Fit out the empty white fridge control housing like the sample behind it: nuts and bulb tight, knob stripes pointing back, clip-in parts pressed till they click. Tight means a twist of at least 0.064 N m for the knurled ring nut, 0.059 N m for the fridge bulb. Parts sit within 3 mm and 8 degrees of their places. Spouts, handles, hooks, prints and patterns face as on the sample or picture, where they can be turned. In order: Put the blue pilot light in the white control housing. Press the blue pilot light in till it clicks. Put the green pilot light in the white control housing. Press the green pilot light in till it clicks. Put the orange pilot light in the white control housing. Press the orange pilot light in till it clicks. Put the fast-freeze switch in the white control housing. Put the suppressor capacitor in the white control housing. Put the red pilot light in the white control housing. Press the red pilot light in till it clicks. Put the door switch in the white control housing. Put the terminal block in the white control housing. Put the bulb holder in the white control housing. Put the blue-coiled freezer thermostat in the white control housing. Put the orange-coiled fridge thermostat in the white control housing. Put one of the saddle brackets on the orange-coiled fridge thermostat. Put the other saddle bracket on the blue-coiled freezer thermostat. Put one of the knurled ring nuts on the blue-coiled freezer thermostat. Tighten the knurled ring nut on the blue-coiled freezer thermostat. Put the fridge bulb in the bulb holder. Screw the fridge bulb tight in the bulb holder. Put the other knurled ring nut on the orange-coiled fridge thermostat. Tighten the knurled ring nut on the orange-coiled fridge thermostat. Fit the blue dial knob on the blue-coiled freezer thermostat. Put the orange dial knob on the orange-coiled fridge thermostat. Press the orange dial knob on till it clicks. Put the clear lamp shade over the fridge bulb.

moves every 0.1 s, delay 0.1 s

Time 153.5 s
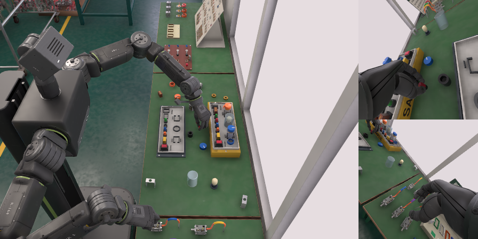C547 R477724351500600500597500525028t512519604i520559606m505560605r492534555l482533550e389699313 L527760484500600500436500577003t513471604i521453606m504457605r492466551l482467546e456691543

Li498508497m501500501r499500498l500499498
hold
hold
L489491503500495500500t500493498i497510497m500498501r500499499l500499499
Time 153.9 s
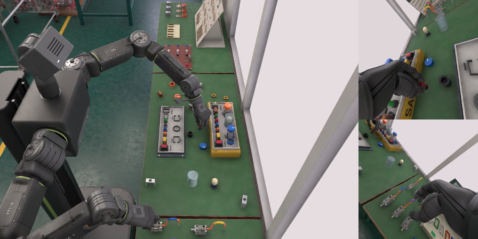C547 R477724351500600500597500525028t512519604i520559606m505560605r492534555l482533550e389699314 L527759484500600500436500577001t513470604i521451606m505460604r492466549l482466544e456690543

L477484505500489500500
L459483508500481501500e476476524
L445488509500474501500t501490497i498511496m500499500r500499499e468484530
L436494511500469501500t501489496i498511495e465498531
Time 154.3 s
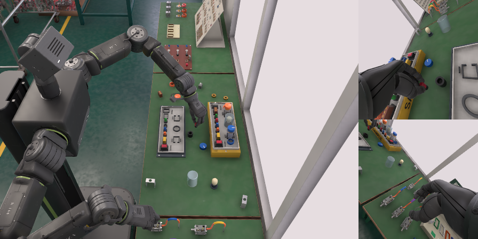C547 R477724351500600501597500525028t512519604i520559606m505560605r492534555l482533550e389699313 L520755485500600501427500569002t513470604i520451606m505459604r492465548l482465543e452684548

L435498511499466500500t501488496i498512495r500499499e465509529
L438502510499468500500t501489496i497511496e469513525
L444507509499472500500e477514517
L459513507500480500500i496511495
